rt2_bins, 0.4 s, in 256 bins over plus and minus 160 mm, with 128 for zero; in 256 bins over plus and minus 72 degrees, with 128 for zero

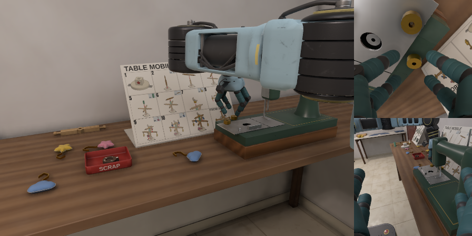R 369 -337 265, 19 98 -7, 98 -20 -9, 112, tips 19 -66 131, 19 66 131, -19 66 131, -19 -66 131. L 586 54 115, 14 -21 -97, 83 56 0, 30, tips 18 23 131, 19 -23 131, -19 -23 131, -19 23 131. Camera -162 516 370, 90 -31 -31, -33 -94 -2

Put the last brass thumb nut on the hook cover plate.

0 128 128 128 128 128 128 0 128 128 128 128 128 128 128 128 128 128 128 128 142 121 128 128 128 188 184 128 128 128 128 128 128 128 128 128 128 128 128
